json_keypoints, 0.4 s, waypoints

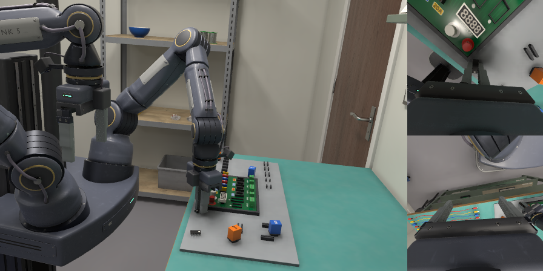R 220 -261 282, 0 0 -100, 0 100 0, 110. L 397 34 27, 0 0 -100, 72 -69 0, 13. Base. Camera 571 -862 526, -19 93 -30, 97 22 7
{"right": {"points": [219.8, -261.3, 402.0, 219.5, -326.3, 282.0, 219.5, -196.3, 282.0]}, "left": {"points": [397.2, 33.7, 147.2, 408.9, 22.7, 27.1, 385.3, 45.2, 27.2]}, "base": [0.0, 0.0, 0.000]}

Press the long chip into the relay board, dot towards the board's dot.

{"right": {"points": [219.4, -261.1, 402.1, 219.3, -326.2, 282.1, 219.4, -196.2, 282.0]}, "left": {"points": [422.7, 58.8, 184.7, 428.5, 51.0, 64.7, 417.0, 67.4, 64.8]}, "base": [-0.1, 0.0, 0.000]}
